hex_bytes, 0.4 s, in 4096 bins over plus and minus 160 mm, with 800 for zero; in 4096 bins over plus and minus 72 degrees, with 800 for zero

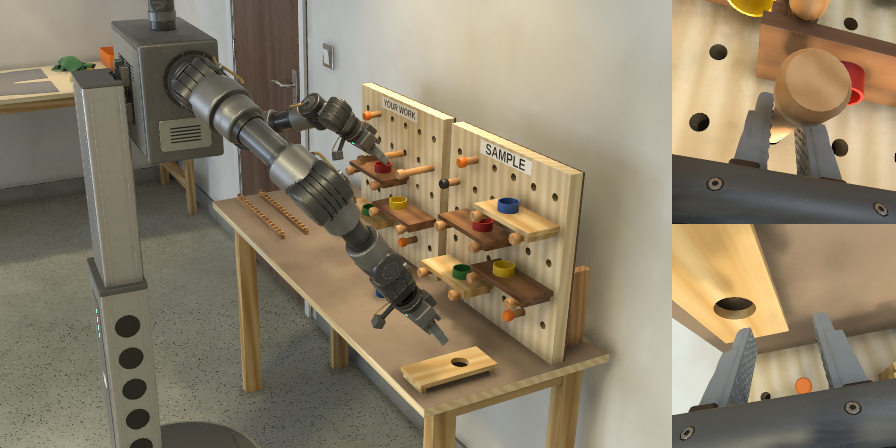R 225 991 1753, 53 81 27, -45 0 89, 45. L 126 755 2340, 64 70 32, -44 -1 90, 18. Base. Camera 1076, 0 38 93, 100 1 0

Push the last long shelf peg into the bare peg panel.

84275E8108067FB80C9807FB7FD805800800800FFF800800800
